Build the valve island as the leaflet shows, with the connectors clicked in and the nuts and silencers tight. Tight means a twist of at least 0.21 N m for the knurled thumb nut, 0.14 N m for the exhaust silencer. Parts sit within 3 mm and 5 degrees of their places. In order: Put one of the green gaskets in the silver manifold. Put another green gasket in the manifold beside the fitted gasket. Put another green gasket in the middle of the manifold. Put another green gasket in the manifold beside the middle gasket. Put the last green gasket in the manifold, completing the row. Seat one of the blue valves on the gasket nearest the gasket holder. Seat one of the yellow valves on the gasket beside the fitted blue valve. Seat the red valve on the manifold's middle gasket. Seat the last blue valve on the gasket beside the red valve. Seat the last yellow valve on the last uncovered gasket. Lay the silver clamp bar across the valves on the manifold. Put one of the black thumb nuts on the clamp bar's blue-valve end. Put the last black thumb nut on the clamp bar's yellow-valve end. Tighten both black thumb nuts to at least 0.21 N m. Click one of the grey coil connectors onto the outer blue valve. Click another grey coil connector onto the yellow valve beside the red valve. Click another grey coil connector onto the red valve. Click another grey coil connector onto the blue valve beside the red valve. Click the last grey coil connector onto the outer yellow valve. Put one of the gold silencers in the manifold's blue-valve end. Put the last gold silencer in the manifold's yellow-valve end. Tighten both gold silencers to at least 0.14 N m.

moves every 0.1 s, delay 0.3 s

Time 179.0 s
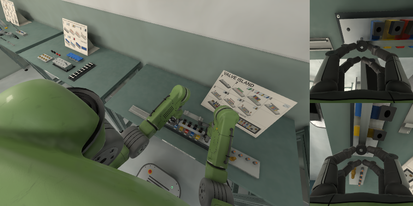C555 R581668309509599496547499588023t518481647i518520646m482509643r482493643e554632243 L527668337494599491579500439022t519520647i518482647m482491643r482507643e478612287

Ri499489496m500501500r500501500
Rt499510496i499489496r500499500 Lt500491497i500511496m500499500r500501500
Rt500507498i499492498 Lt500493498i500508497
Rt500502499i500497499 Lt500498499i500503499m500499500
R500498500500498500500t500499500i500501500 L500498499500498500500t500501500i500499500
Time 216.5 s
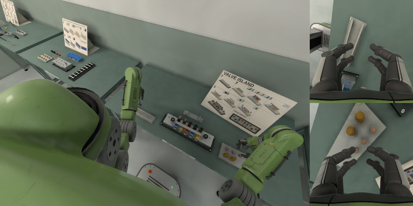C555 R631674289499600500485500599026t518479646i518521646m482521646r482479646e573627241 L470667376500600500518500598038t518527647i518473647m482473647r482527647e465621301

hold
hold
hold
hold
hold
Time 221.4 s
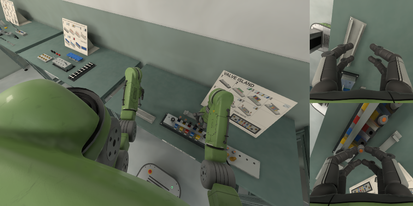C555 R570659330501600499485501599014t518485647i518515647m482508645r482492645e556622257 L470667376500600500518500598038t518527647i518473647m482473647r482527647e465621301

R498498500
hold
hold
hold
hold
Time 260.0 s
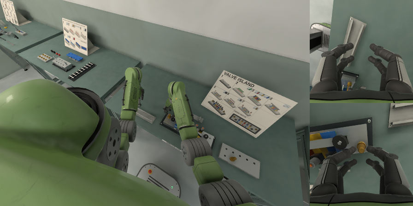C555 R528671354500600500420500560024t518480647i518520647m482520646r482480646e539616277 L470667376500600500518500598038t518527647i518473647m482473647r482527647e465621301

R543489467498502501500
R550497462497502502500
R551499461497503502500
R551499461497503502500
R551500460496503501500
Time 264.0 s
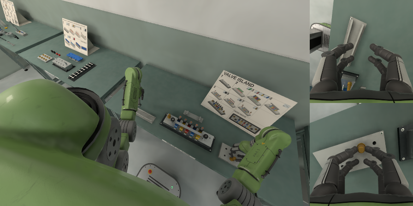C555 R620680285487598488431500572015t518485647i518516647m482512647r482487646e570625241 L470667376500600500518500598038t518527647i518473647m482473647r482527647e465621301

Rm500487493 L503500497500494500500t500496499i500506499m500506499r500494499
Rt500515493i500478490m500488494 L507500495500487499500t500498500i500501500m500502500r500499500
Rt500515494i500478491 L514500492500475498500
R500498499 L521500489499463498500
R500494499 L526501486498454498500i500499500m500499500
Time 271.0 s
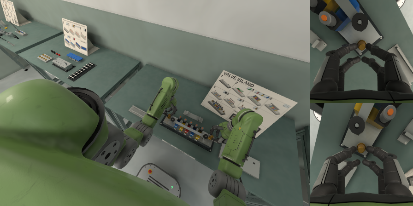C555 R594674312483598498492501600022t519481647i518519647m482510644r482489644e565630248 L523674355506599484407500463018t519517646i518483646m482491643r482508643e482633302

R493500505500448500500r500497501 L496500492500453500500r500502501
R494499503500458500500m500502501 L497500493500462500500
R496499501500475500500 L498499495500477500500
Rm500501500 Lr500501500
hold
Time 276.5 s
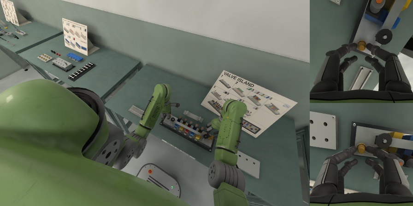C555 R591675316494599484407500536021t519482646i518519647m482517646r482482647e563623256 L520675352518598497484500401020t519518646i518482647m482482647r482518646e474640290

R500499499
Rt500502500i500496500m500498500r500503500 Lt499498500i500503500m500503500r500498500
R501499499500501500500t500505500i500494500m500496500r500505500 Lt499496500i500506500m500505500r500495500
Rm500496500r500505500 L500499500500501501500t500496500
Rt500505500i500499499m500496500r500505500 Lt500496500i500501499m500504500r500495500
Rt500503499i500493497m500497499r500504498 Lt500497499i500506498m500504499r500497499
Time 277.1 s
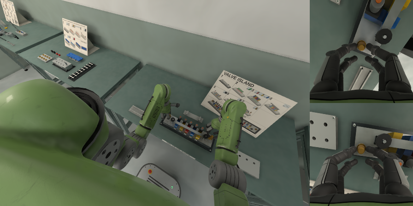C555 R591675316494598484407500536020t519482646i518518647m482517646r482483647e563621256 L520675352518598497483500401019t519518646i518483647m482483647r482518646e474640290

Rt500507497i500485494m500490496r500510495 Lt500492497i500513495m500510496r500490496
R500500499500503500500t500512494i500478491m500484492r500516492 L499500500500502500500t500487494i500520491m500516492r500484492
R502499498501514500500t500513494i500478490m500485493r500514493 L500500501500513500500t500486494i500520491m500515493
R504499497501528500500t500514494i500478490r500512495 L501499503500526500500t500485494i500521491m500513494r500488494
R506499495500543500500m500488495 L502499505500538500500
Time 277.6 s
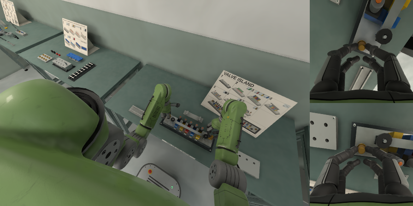C555 R591675316494598484407500537013t519486647i518515647m482510645r482491645e564621256 L521675352517599497483500402013t518515647i518486647m482491645r482510645e474640291

R507499492500553500500 L504499506500547500500t500486494
R506499491500557500500 L506500506500552500500
R504500490500558500500 L507500505500553500500
R502499489500559500500 L508499503500553500500
R500499488500559501500 L508499502500553500500
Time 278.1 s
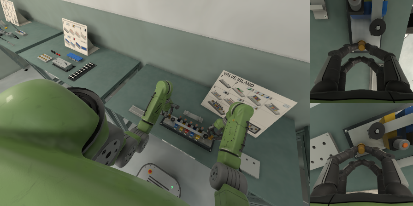C555 R593675315486599490442500581012t519487646i518514647m482506644r482495643e565625253 L521675354513599489437500423012t519514646i518486647m482495644r482506643e477638297

R498500489500559501500 L509499500500553500500
R496500490500558500500 L508499498500552499500
R495499491500552500500 L507499497500546499500
R495499493500543500500 L506499497500538500500
R497499496500525500500 L503499498501523500500
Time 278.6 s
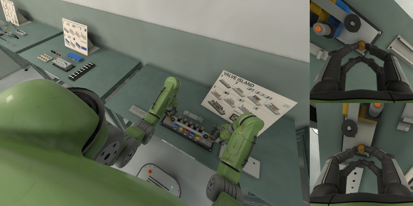C555 R593675310484598508541500591011t519486646i518514647m482506644r482495643e563634243 L525675356498598482400499506012t519514646i518486647m482495644r482506643e485630304

R499499497500510500500
hold
L499499500500500500500
hold
hold
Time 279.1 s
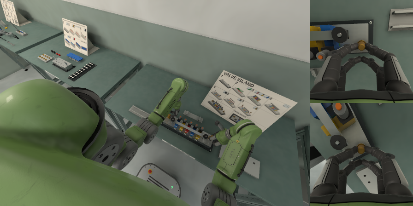C555 R591675308491598515586500551012t519486646i518514647m482506644r482495643e558639237 L528675355490598486418500557012t519514646i518486647m482495644r482506643e488627303

Rt500511496i500484494m500491496r500509496 Lt499490496i501517493m500509496r500491496
R501498499500497500500t500504499i500494499m500497499r500503499 L499498500500497500500t500496499i500506498m500503499r500497499
R502498500500485499500t500499500i500501500m500501500r500499500 L497498501500487500500t500501500i500499500m500499500r500501500
R504499502500471499500m500501500r500499500 L495499502501474500500t500501500i500499500m500499500r500501500
R505500504500457500500t500499499i500502499m500502499r500498499 L493499502501461500500t500502500i500499500m500498500r500502500
R505500507500447500500t500498500m500502500r500498500 L491500501500452500500t500502500i500498500m500498500r500502500
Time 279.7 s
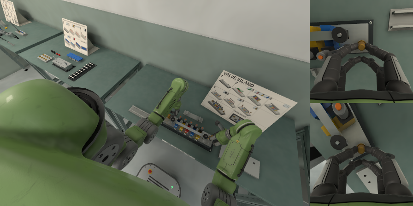C555 R592675308490598515586500552013t519486647i518514647m482507644r482495644e558638237 L528675355490598485418500557013t519515647i518486647m482495644r482506644e488627304

R503499509500442500500t500497500i500503500m500503500r500497500 L490500499500448500500t500502500m500498500r500502500
R501499509500441500500i500502500m500502500 L490500498500447500500
R499499509500441500500t500499500i500501500m500505501r500494501 L490499496500447500500i500499499m500494501r500505501
R497499509500441500500m500506502r500493502 L491499494500447500500m500493502r500506502
R495499508501441500500r500493502 L493500492500448500500m500493502r500506502
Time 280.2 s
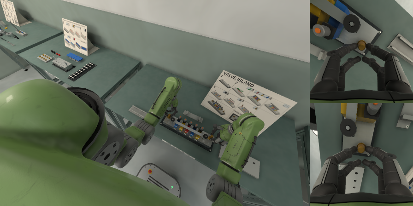C555 R594675311483598504525500597018t519483647i518517647m482510644r482492644e564633245 L524675356501599483400500490019t519518647i518483647m482492644r482509644e483631303

R494499507501443500500m500504502 L494500492500449500500r500504502
R493499505501449500500r500497501 L495500492500454500500m500497501r500503501
R493499504501457500500 L497499493500461500500
R495500501500474499500m500501500 L498499495500477500500
R498500499500490499500 L499499498500491500500
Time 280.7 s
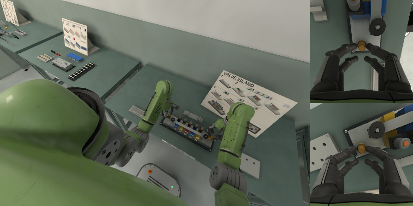C555 R593675315487598487429500570021t519481647i518518647m482516646r482484646e565624255 L521675353515599491449500414020t519518647i518482646m482484646r482516646e476639295

R500499499 L500500499
hold
hold
R499499499500501500500t500503500i500497500m500497500r500502500 L500499499500501500500t500497500i500502500m500503500r500497500
R499499499500502500500t500505500i500495500m500495500r500504500 Lt500494500i500505500m500505500r500495500
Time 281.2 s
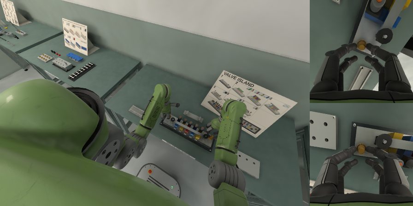C555 R591675316494599484406500535021t519481647i518518647m482518647r482482646e564622256 L520675352517599497484500401021t519518647i518482646m482483647r482518647e474640291

Rt500505500i500495500m500495500 Lm500505500r500495500
Rt500505500i500498500m500495500r500504501 Lt500500499i500505500m500504500r500495500
R499500499t500503499i500496499m500497499r500502500 Lt500496498i500504498m500504498r500496498
R499500499500502500500t500508496i500488495m500491496r500509496 L499500500500503500500t500490496i500511495m500510495r500490495
R501500498500514500500t500513494i500480491m500485492r500515492 L500500501500513500500t500485494i500518492m500516492r500485492
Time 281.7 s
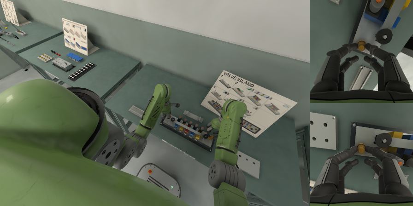C555 R591675316494598484407500537015t519485647i518516647m482514647r482485646e564622256 L520675352517599497483500402015t519515647i518484647m482486647r482514647e474640291

R504499496500528500500t500515493i500479490m500484492r500516492 L501499503500525500500t500485494i500519492m500515493r500486493
R506499494500543500500i500479491 L502499506500538500500
R506499492500553500500m500489495r500511495 L504499507500548499500
R505499491500557500500 L506499506500552499500
R503499490500558500500 L507499505500552500500
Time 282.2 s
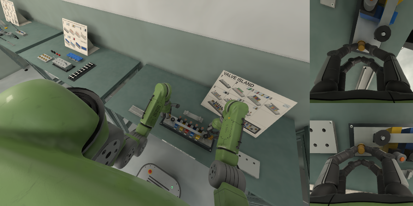C555 R592675316491598485416500554012t519486647i518514646m482505643r482494643e564623256 L521675352516599494465500406012t519514646i518486646m482495643r482506643e475640293

R501499489500558500500 L508499503500553500500
R499499489500559500500 L509499502500553500500
R497499489500559500500 L509499500501553499500
R495499490500557501500 L508499498501552499500
R494500491500551501500 L507499497501546500500
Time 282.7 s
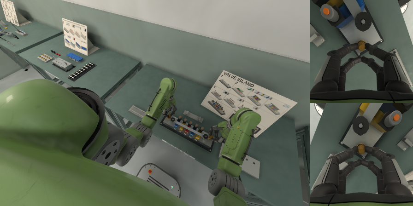C555 R594675312483599500500500600012t519486646i518514647m482505643r482494643e565632248 L523675355505598483405500469012t519514647i518486646m482495643r482506643e481633302

R494499493500543500500 L506499496500538500500
R496499496499526500500 L503499497500523500500
hold
Re500496499 Le499484499
R500499498500500500500
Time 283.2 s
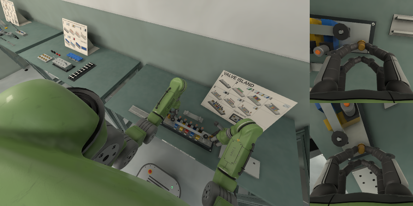C555 R592675308490598515581500558012t519487646i518514647m482505643r482494643e559639238 L527675355491598485414500551012t519514647i518486646m482495643r482506643e487628303

R500499498
hold
Rt500511495i500484493m500492496r500508496 Lt499489496i500515494m500508496r500491496
Rt500504499i500494498m500497499r500503499 L500498499t500496499i500505498m500503499r500497499
R500498499500497500500t500499500i500501500m500501500r500499500 L499498499500498500500t500501500i500499500m500499500r500501500
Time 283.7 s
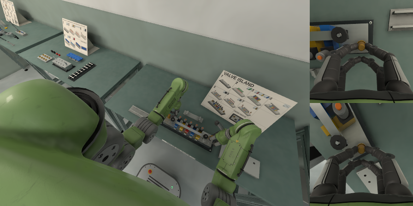C555 R591675308491599515586500551012t519487646i518514647m482505643r482494643e558639237 L528675355490598485418500557012t519514647i518486646m482495643r482506643e487623303

R502498500500486500500t500499500i500501500m500501500r500499500 L498498500500488500500t500501500i500499500m500499500r500501500
R504499502500472500500t500498500i500502500m500502500r500498500 L495499501500475500500t500502500i500499500m500498500r500502500
R505500505500457500500t500498500i500502500m500502500r500498500 L493499501500461500500i500498500m500498500r500502500
R505500507500447500500t500498500m500502500r500498500 L491500501500452500500t500502500i500498500m500498500r500502500
R503499509500442500500m500504500r500497500 L490500500500448500500
R501499510501441500500m500506502r500495502 L490500498500447500500t500501499i500500499m500497500r500502500
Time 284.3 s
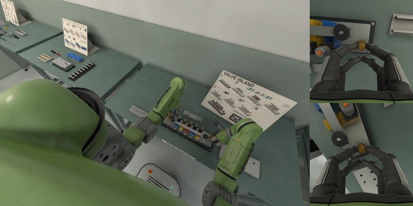C555 R592675309489599513574500567016t519484647i518517647m482507643r482492644e560638239 L527675355492598484409500542017t519516647i518484647m482493644r482508644e486624303

R499499509501441500500i500500499m500507502r500494502 L491500496500448500500i500500499m500494502r500505502
R497499508500441500500m500506502r500495502 L491500494500448500500i500500501m500493502r500506502
R495499508500441500500m500504502r500496502 L492499493500447500500i500499501m500494502r500506502
R494500507500442500500m500503501 L493499492500448500500
R493500505501448500500 L495500492500453500500m500498501r500503501
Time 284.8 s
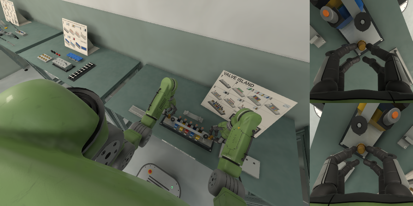C555 R594675313483598497484500599020t519483647i518518647m482513645r482486645e565630249 L523675355508598484411500454020t519518646i518483646m482489644r482511644e480632300

R493499504501458500500 L497500493500462500500
R496499501500475500500 L499500495500477500500
R499499500 Lm500499500
hold
Re500495499 Le501493501
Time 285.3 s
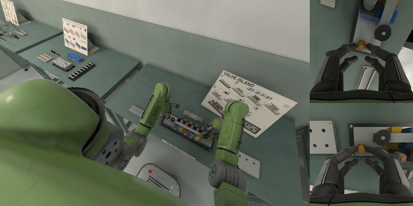C555 R591675316492598484410500544020t519482647i518518646m482518646r482482647e564623256 L520675352517598496476500403021t519518646i518482647m482483646r482517646e474639291

hold
L499499499500500500500
hold
Rt499503500i500498500m500498500r500503500 Lt500498500i500504499m500502500r500498500
Rt499506500i500496500m500496500r500506500 Lt500496500i500506499m500505500r500496500
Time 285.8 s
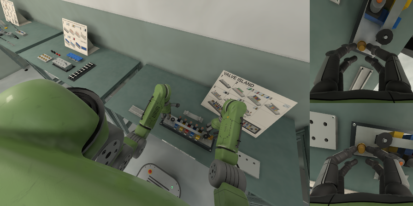C555 R591675316493598483407500537020t519482647i518518646m482518646r482482647e564621256 L520676352517598497483500401021t519518646i518482647m482482646r482518646e473639290

R499500498501501499500i500496500m500496500 L499499500500501500500i500505500r500496500
Rt500500499i500496500m500496500 Lt500498500i500499500m500505500r500496500
Rt500504498i500496499m500497499r500504498 L499499499t500498499i500503499m500503499r500497499
Rt500510496i500489496m500490496r500511495 Lt500492497i500511495m500509496r500491496
R500499499500502500500t500515494i500482492m500484493r500517492 L500500499500502500500t500488495i500519492m500515493r500485493
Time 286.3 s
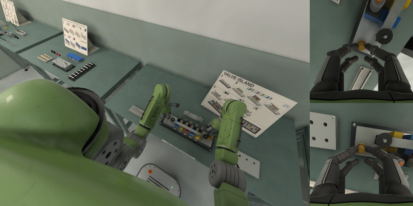C555 R591675316494598484407500537015t518485647i518516647m482515646r482487647e563622256 L520675352517598497483500402015t519516647i518485647m482486646r482515646e474639290

R502499498500514500500t500516494i500481492m500485493r500515493 L500499501500513500500t500487495i500520491m500515493r500485493
R504499497500528500500i500481491 L501499504500526500500t500487495i500520492
R505499495500543500500 L503499505500539500500r500489495
R506499493501553500500 L504499506500547500500
R505499491501558500500 L506499506500551500500i500520491
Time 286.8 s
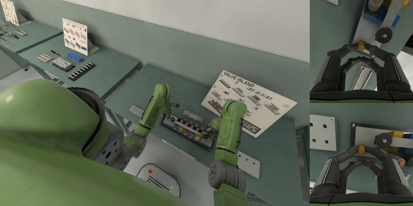C555 R591675316493599485410500544012t518487646i518515646m482507644r482496643e564622256 L520675352517598496475500403012t519514646i518486646m482494643r482506643e474638291

R503499489500559501500 L507499504500553500500
R501499489500559501500 L508499503500553499500
R500499489500559500500 L508499501500553499500
R497499489500558500500 L508499499500553500500
R496499490500557500500 L508499498501552500500
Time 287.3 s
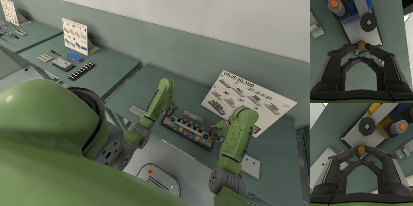C555 R593675313483599497480500598012t518487647i518515646m482507644r482496643e565629249 L523675355508598485413499451012t519514646i518486646m482495643r482506643e480632300

R495499491500551500500 L507499497500546500500
R495499493500543500500 L505499496500538500500
R497499496500526500500 L502499497500523499500
R499499497500510500500 L500499498501509499500
hold
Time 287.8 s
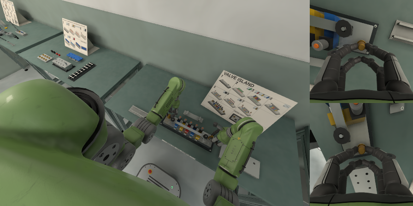C555 R592675308488598513572500569012t518487647i518515646m482507644r482496643e559638238 L527675355493598484408500539012t519514646i518486646m482495643r482506643e486625303

Le501492501
hold
L499499499500500500500
hold
Rt500510496i500484494m500491496r500509496 Lt499490496i500515494m500508497r500492497
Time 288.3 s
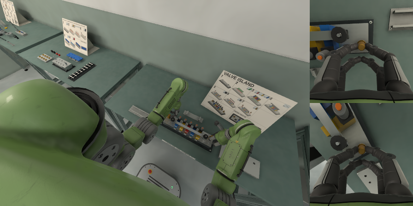C555 R591675308491598515586500550012t518488647i518515646m482507644r482496643e558639236 L528675354490598486418500557012t519514646i518486646m482495643r482506643e487623302

Rt500504499i500494498m500497499r500503499 Lt500497499i500505498m500503499r500497499
R501498498500497500500t500499500i500501500m500501500r500499500 L499498499500498500500t500501500i500499500m500499500r500501500
R503498500500485500500t500499500i500501500m500501500r500499500 L497498500500488500500t500501500i500499500
R505499502500471499500t500498500i500501500m500502500r500498500 L495499501500475500500t500502500i500499500m500498500r500502500
R505500505500457499500t500498500i500502500m500502500r500498500 L493499501500461500500t500502500i500498500m500498500r500502500
R505500507500447500500t500497500i500503500m500503500r500497500 L491500501500452500500
R504500509500442500500 L490500500500448500500i500499500m500496501r500504501
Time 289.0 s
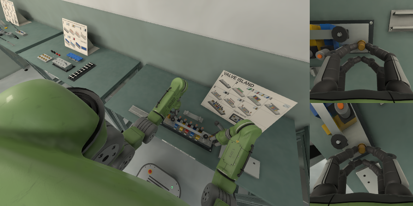C555 R592675308490598515582500557016t518486647i518517647m482508644r482494644e558638237 L527675355491598485414500552016t519516647i518484647m482493644r482507644e487623303

R501500510500441500500t500498499i500501499m500504501r500493501 L490500498500447500500m500494502r500506502
R498499510500441500500i500499500m500505502r500493502 L491499496500447500500m500493502r500507502
R497499508500441499500i500498500m500505502r500493502 L491499495500448500500m500494502
R495499508501441499500m500504501 L492499493500447500500r500504501
R494499507500442500500r500497501 L493500491500448500500
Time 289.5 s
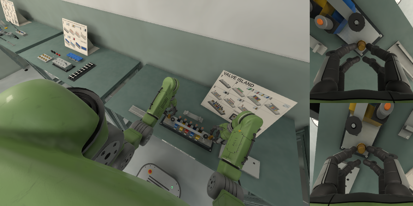C555 R594675312483598501504500600022t518482647i518520647m482512644r482490644e564632247 L523675355505598483404500471019t519517647i518482647m482489645r482512644e481630301

R493499505500448500500 L496500491499454500500
R493499503500457500500 L498500493499462500500m500499500
R496500501500475500500 L499500496500477500500
Re498494500
hold
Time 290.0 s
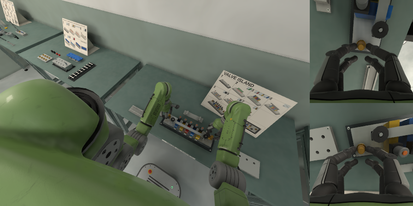C555 R592675316490598486417500556020t518482646i518518647m482517646r482483646e565624256 L520675352516598494464500407019t519518647i518482647m482483646r482517646e475638292

L500499499
Rt500502500i500497500m500498500r500502500 Lt500497500i500503500m500502500r500498500
Rt500505500i500495500m500496500r500504500 Lt500495500i500505500m500505500r500496500
R500499499501501500500i500495500r500505500 L500499499500501500500i500505500
Rt500505500i500500499m500496500r500505500 Lt499500500i500501500m500505500r500496501
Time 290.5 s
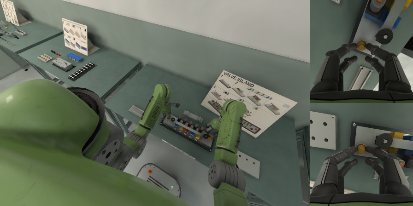C555 R591675316494598484407500536020t518482646i518518647m482517646r482483646e563622256 L520675352517598497484500401019t519517647i518482647m482482646r482517646e474639290

Rt500502499i500496498m500498499r500502499 Lt500498499i500503499m500501500r500499500
Rt500507497i500487495m500492497r500508496 Lt500492497i500511496m500507497r500493497
R500499499500502500500t500511495i500480492m500485493r500515493 L500500499500502500500t500487494i500518492m500514493r500486493
R501499498500514500500t500513494i500478491m500484493r500515493 L500500501500513500500t500485493i500521490m500517491r500484492
R504499497500529500500t500514494r500511495 L501499504500526500500m500512495
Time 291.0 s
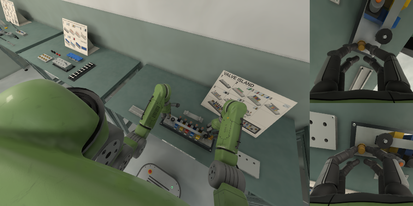C555 R591675316494599484407500537015t518485647i518516647m482512646r482488646e564623256 L520675352517598497483500402015t519515647i518484647m482488646r482513646e474639290

R506499494500543500500 L502499506500539500500t500486494i500521491m500511495
R507499492500552500500 L504499506500547500500
R506499491500557500500 L506499506500551500500
R504499490500559500500 L507499505500553500500
R502499489500558500500 L508499503500553500500
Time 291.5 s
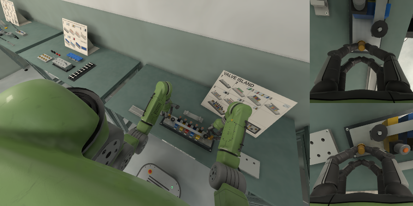C555 R593675315487599489433500575012t518486646i518514646m482506643r482495643e565625255 L521675353514598490444500417012t519514646i518486646m482495643r482506643e476636294

R500499489500558500500 L508499502500552499500
R497500489500558500500 L509499500500552499500
R496500490500557500500 L509499498501552499500
R495499491500552501500 L507499497501547500500
R495499493500543501500 L506499497500538500500
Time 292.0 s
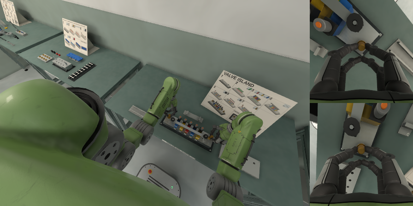C555 R593675311484599506531499595012t518486646i518514647m482506643r482495643e564633245 L525676355501598482400500496012t519514646i518486646m482495643r482506643e483629302

R496500496500525500500 L503499497500522500500
R499499497500509500500 Le502491500
R500499498 L500499499500501500500
hold
hold
